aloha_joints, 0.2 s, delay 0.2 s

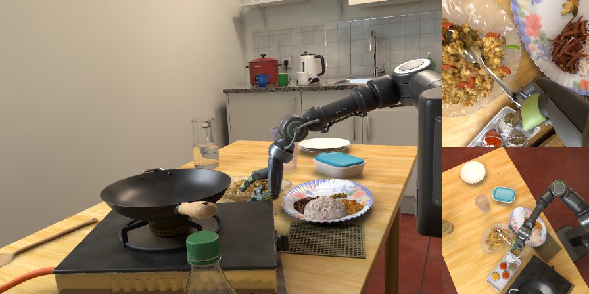R joints 133 69 34 107 101 41 12, 544 -222 41, 85 34 -39, -41 -2 -91, 24, tips 16 30 113, 26 69 114, 7 70 114, -12 46 64, -26 44 58. Torso joints 645. Camera 66 719 401, 49 -84 -21, -87 -49 -8
[2.315, 1.205, 0.588, 1.868, 1.756, 0.715, 0.207, 0.28, 0.016, 0.030, 0.113, 0.026, 0.069, 0.114, 0.007, 0.070, 0.114, -0.012, 0.046, 0.064, -0.026, 0.044, 0.058, 0.645]

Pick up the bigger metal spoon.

[2.304, 1.205, 0.594, 1.834, 1.788, 0.733, 0.158, 0.28, 0.017, 0.029, 0.113, 0.026, 0.070, 0.114, 0.006, 0.070, 0.115, -0.012, 0.046, 0.064, -0.026, 0.044, 0.057, 0.645]
